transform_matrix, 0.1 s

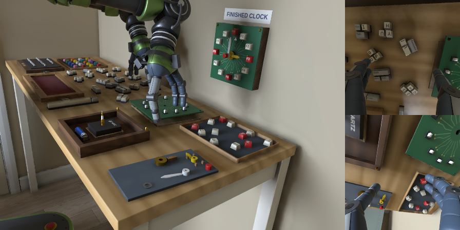R 503 -238 895, 17 -8 -98, 75 66 7, 95, tips 0 -56 146, 12 55 147, -12 55 147. L 513 90 887, 9 11 -99, 21 -97 -9, 126, tips 0 75 145, 12 -74 147, -12 -74 147. Base. Camera 285 -836 1129, 33 87 -37, 94 -33 6
right matrix: -0.639 0.750 0.170 0.503 0.749 0.657 -0.083 -0.238 -0.174 0.074 -0.982 0.895; gripper: 0.095; thumb: 0.000 -0.056 0.146; index: 0.012 0.055 0.147; middle: -0.012 0.055 0.147
left matrix: 0.975 0.205 0.086 0.513 0.195 -0.974 0.115 0.090 0.107 -0.095 -0.990 0.887; gripper: 0.126; thumb: 0.000 0.075 0.145; index: 0.012 -0.074 0.147; middle: -0.012 -0.074 0.147
base: 0.000 0.000 0.000

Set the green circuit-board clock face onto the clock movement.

right matrix: -0.937 0.338 0.088 0.541 0.331 0.940 -0.085 -0.247 -0.111 -0.050 -0.993 0.891; thumb: 0.000 -0.057 0.145; index: 0.012 0.056 0.147; middle: -0.012 0.056 0.147
